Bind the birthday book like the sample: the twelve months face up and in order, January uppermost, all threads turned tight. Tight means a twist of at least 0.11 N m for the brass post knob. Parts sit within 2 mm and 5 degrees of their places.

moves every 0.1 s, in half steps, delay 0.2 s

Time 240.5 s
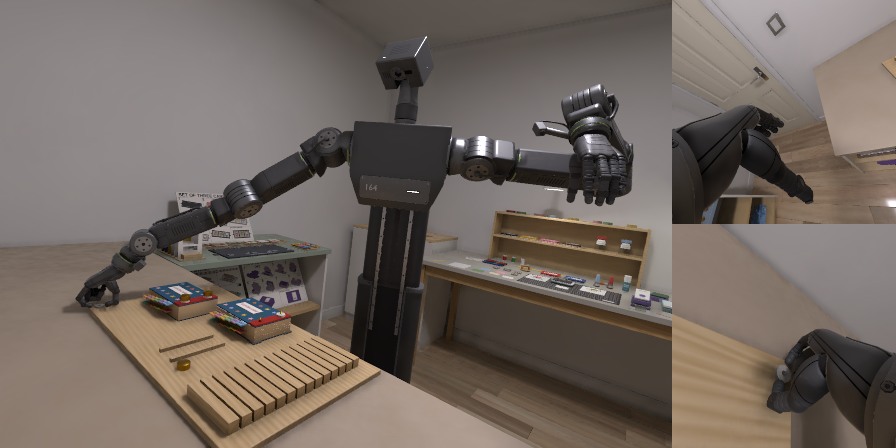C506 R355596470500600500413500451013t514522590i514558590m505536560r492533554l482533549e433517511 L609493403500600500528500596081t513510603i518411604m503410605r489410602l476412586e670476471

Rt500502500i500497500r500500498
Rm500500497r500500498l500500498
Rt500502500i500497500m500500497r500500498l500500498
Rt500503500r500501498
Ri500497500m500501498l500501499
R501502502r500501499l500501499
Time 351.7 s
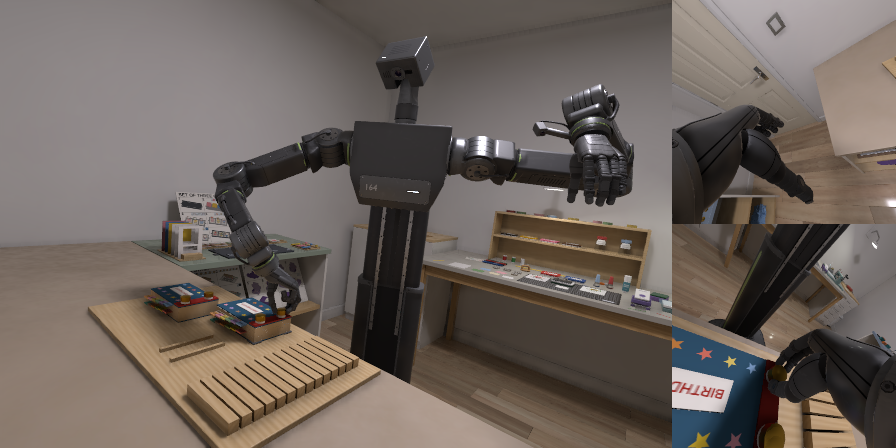C506 R476579460499600500591501542019t514525604i520556605m505556604r492534551l482533547e426504507 L610493403500600500528500596081t513510603i518411604m503410605r489410602l476412586e670476471

R500498503500638500500m500495498r500500498l500500498
R500500503499640498500
R500500503499632498500r500501498l500501498
R502498503498624497500e502498572
R504498502498618497500e517528578
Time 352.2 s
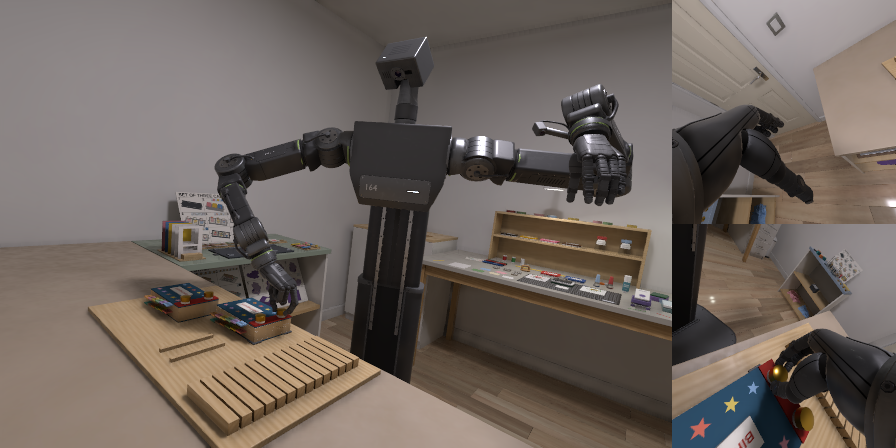C506 R476579460498600502588503453018t511525604i520556605m505556604r492534549l482534544e422497523 L610493403500600500528500596081t513510603i518411604m503410605r489410602l476412586e670476471

R504498502496618498500
R504498502497628500500t503513496r499501499
R503498500496642501500
R500498497495650504500
R499498498495650504500t505511497i500496498
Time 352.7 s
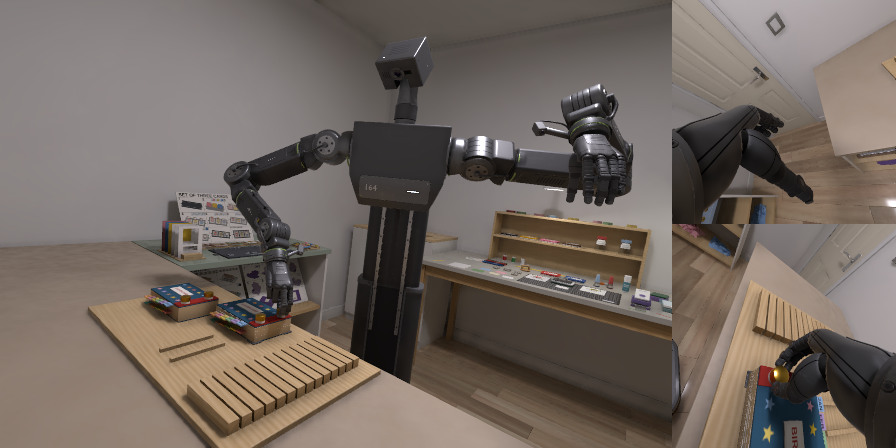C506 R477579461501600503521502402018t509525604i519555605m505556604r491535547l482535543e428507537 L609493403500600500528500596081t513510603i518411604m503410605r489410602l476412586e670476471

R498498501497626502500t502505499i500498499m500498499e615620527
R500498503500592503500t499500500i500501500m500501500
R500500503500532503500t499499500m500501500
R498500501500474503500t500498500i499502500m500501500
R497500502500416503500m500501500
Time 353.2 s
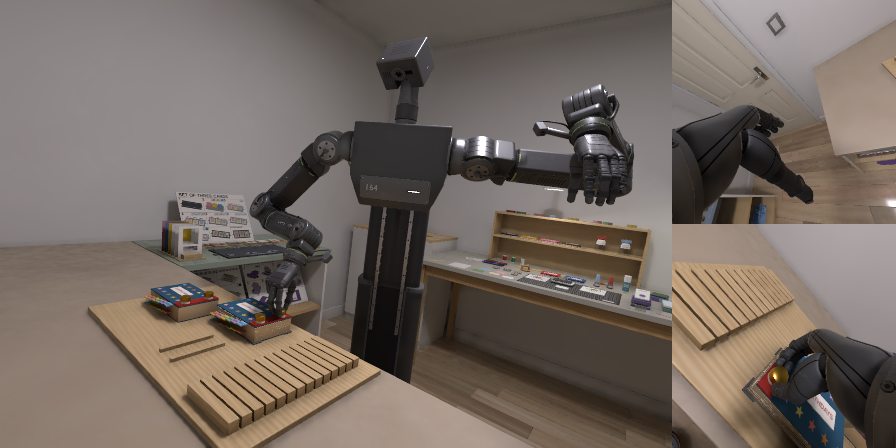C506 R477579460501600500446501416021t508523604i520556605m505558605r491536547l482535543e447528544 L610493403500600500528500596081t513510603i518411604m503410605r489410602l476412586e670476471

R497498502500378500500i500501500
R498498504500358500500m500500499
R495498504502352499500m500498500
R494496502500360497500
R490496500499372498500
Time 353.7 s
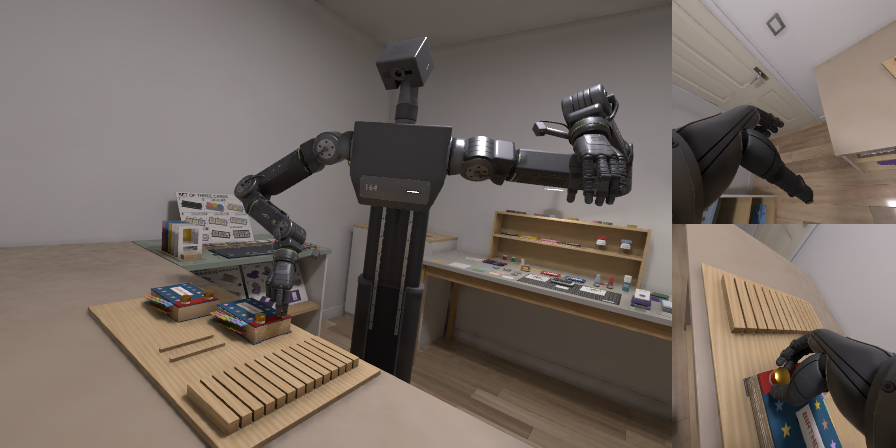C506 R477580460499600502522502402024t509522604i519558605m505558604r491536547l482535543e429508538 L609493403500600500528500596081t513510603i518411604m503410605r489410602l476412586e670476471

R489494499498382497500
R490494497498380497500
R498494497499372496500
R502494499499360496500e510528421
R504496499500352497500t503500501i501500500m501500500r500499504l500499503
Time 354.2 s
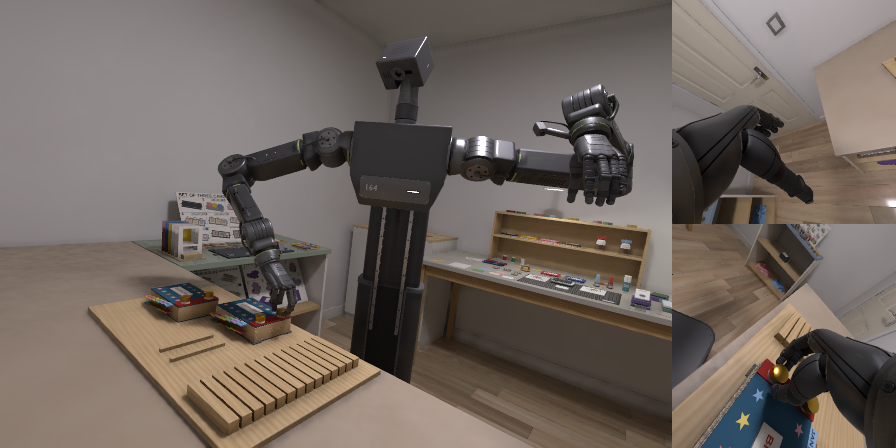C506 R475580460498600501590502456024t509522604i519559605m505558605r491536547l482535543e423499524 L610493403500600500528500596081t513510603i518411604m503410605r489410602l476412586e670476471

R502496499500358497500t504502500i500499500m500499500r501498508l500498507
R503496498502374499500t503506499i500497499m500497499r500499506l501499506e525528405
R502496499502410499500t502512497i499494499m500494498r500500501l501500501
R501496502503448500500t501514496i499493498m500493498r500500498
hold
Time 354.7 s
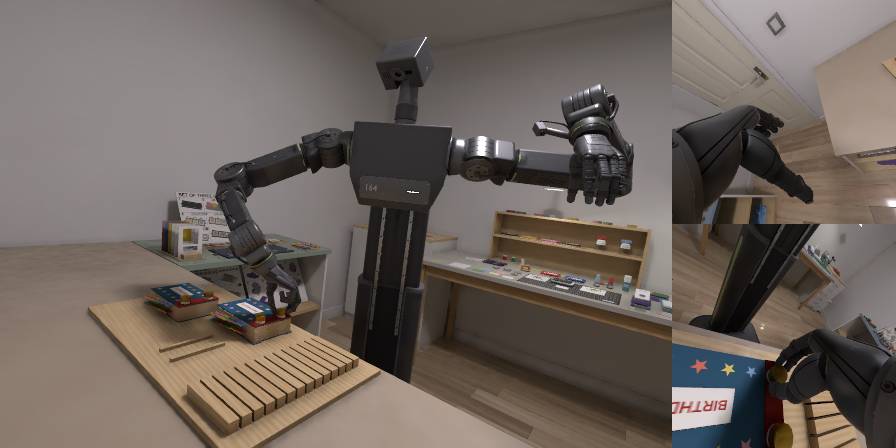C506 R476579460500600499589501545020t513524604i520557605m505556605r491534553l482533549e427505507 L610493403500600500528500596081t513510603i518411604m503410605r489410602l476412586e670476471

Ri499493498r500500498l500500498
Rr500500498
Rr500500498l500500498
R500498500500502500500t499513496r500500498l500501498
R501498502499512498500
R501498502499528498500e492488516
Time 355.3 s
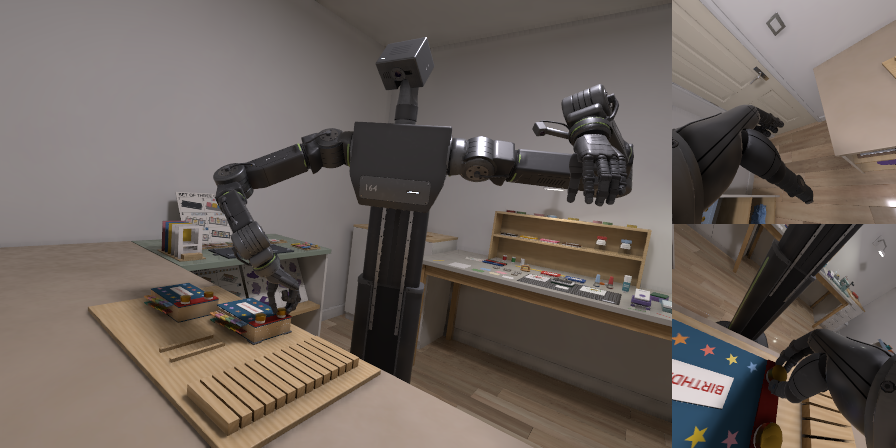C506 R476579460499600500585501553019t514525604i519556605m505556605r492534550l482533545e427506505 L610493403500600500528500596081t513510603i518411604m503410605r489410602l476412586e670476471

R500498503499556498500r500501499l500501499
R500498503499580498500
R500498503499596498500
R500498503500602500500
R500498503500604500500t502513496i500494499r500501499l500500499
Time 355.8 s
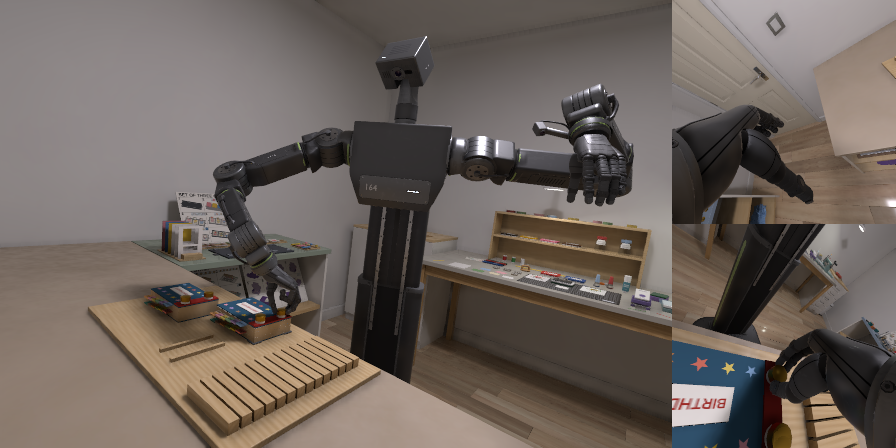C506 R476579460500600500597500523019t511525604i520556605m505556605r492535548l482535543e425503513 L609493403500600500528500596081t513510603i518411604m503410605r489410602l476412586e670476471

R501498502499604498500
R501498502497604500500
R502498503497604500500
R504498505499602498500
R505498504498602497500
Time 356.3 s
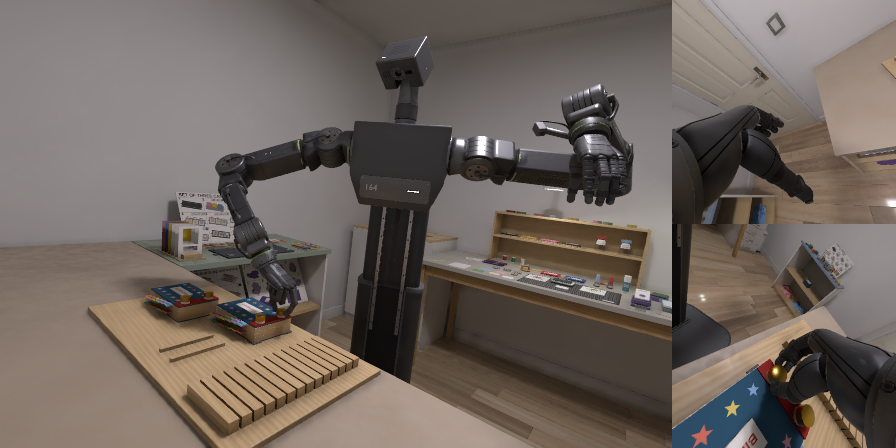C506 R476579460498600501587502451018t511525604i521556605m505556605r492536547l482535543e422497525 L610493403500600500528500596081t513510603i518411604m503410605r489410602l476412586e670476471

R505498504498602497500
R503498500497606500500
R503498500497608500500t505513497m500494498e533562540
R502498499498608501500
R502498499498608501500
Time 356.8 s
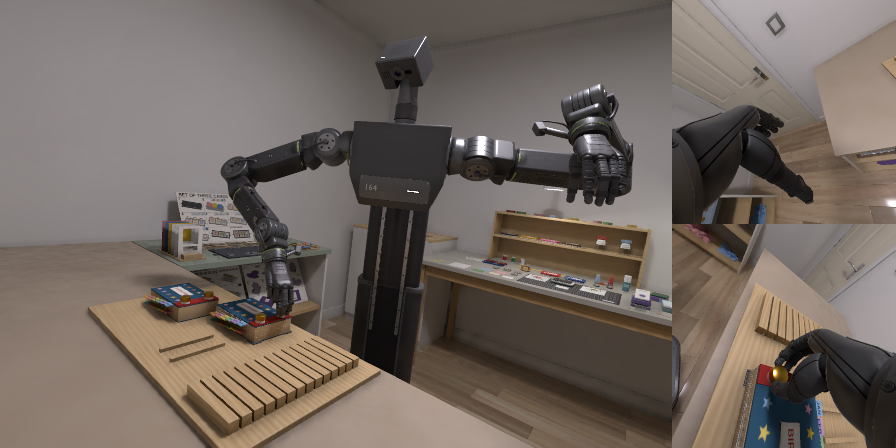C506 R476579460500600501533501405018t510525604i521555605m505556605r492536547l482535543e426503534 L609493403500600500528500596081t513510603i518411604m503410605r489410602l476412586e670476471

R502500499498606501500t507513497i498496499
R501500502498602501500t509511497i498497499
R504500499498594501500t510510497i499498499m499496498e597608521
R501500502501568502500t509508498i499499500m499497499e592590524
Rt506511497
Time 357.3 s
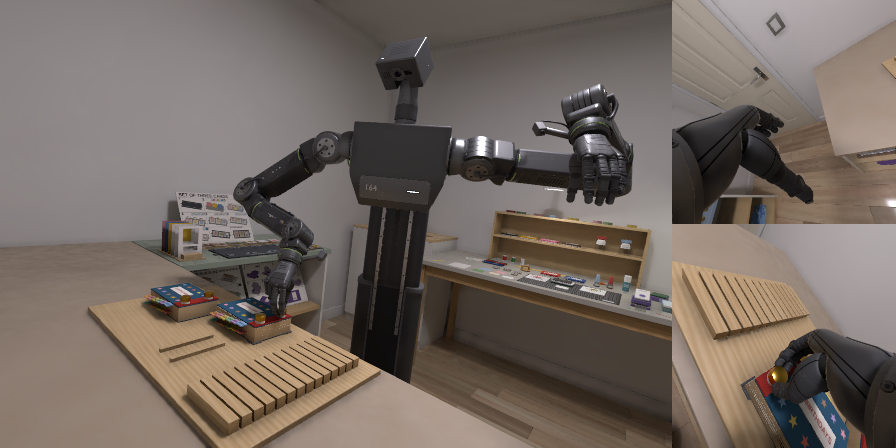C506 R476579460501600499461500408019t509524604i520555605m506556605r492536547l482535543e438521539 L609493403500600500528500596081t513510603i518411604m503410605r489410602l476412586e670476471

R498502504502516503500t503514496i499497499m500493498
R498500501500500500500t500513496i500496499m500492497
Ri500495499m500491497
Rt499513496
hold
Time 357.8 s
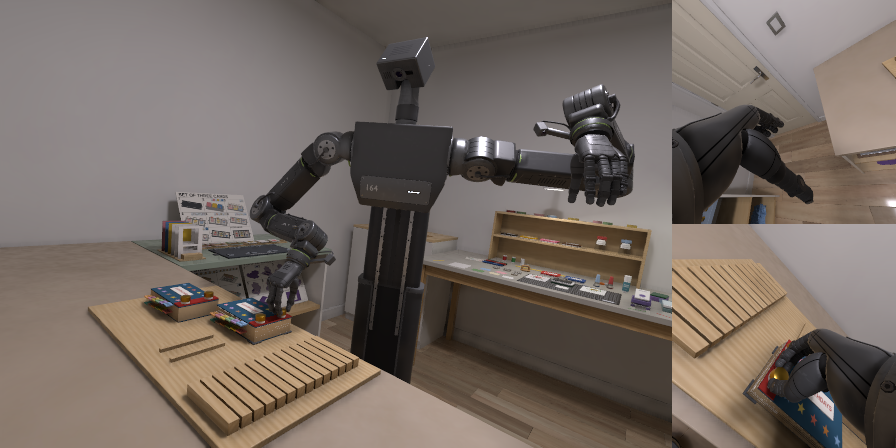C506 R477579460500600499441500419017t515526604i519554605m505557605r492536547l482535543e446528541 L610493403500600500528500596081t513510603i518411604m503410605r489410602l476412586e670476471

Ri499497499
Rt498513496m500492497
Rt499506499i500498500m500496499
Rt501500500i501500500m499500500
Rt501499500i500501500m500501500
Rt500499500i500502500m500502500
Rt500499500i500502500
hold
R498500504500478500500
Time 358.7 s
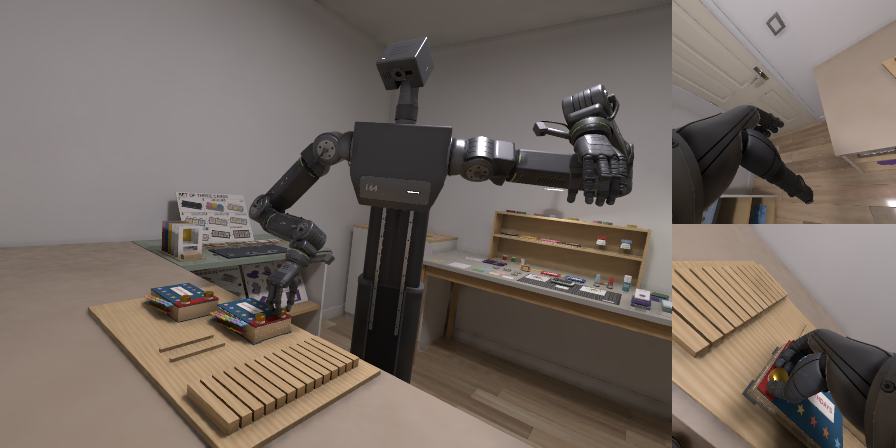C506 R477579460501600499442500419022t516523605i520556605m505558605r492536547l482535543e446528541 L610493403500600500528500596081t513510603i518411604m503410605r489410602l476412586e670476471

R496504505501444502500m500499500e441442495
R496504505501412502500
R495502504501396502500
R495500504500390500500
R497498502499390498500t497500500m500499500r500499502l500499502
R497498502499412498500t497501500r500498508l501498508
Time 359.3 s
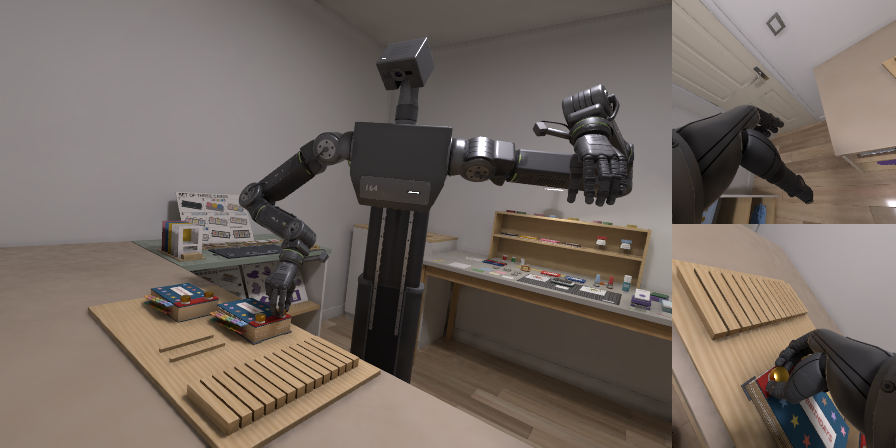C506 R476580460499600500486500401022t516522605i520556605m505558605r492536547l482535543e432513539 L610493403500600500528500596081t513510603i518411604m503410605r489410602l476412586e670476471

R497496502499446498500t498507499i499497500m500496499l501498507
Rt500515495i499493498m500493497r500500503l501500502
Rt501521493i499490497m500491496r500500498l500500498
R498498501499506498500m500491496
R498498501499518498500m500490496r500500498l500500498
